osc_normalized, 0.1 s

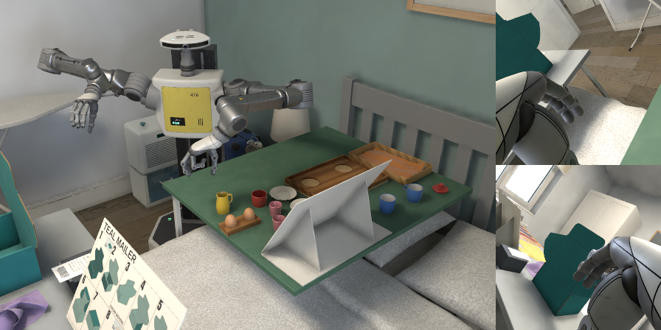R 497 -303 261, 58 -1 -81, 81 -2 58, 69, tips 12 8 134, 25 94 136, 7 93 135, -11 94 131. L 643 156 169, 2 -6 -100, -21 97 -6, 67, tips 12 -10 134, 25 -93 135, 7 -92 135, -11 -43 71. Base. Camera 2108 469 978, -88 -9 -47, -10 100 -1

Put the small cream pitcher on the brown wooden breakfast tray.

[0.000, 0.000, 0.000, 0.000, 0.000, 0.000, -0.34, 0.000, 0.000, 0.000, 0.000, 0.000, 0.000, 0.000, 0.000, 0.000, 0.000, 0.000, 0.000, -0.006, 0.056, -0.038, 0.000, -0.002, -0.100, -0.29, 0.000, 0.000, 0.000, 0.000, 0.000, 0.000, 0.000, 0.000, 0.000, 0.000, 0.000, 0.000, 0.000, 0.000, 0.000]
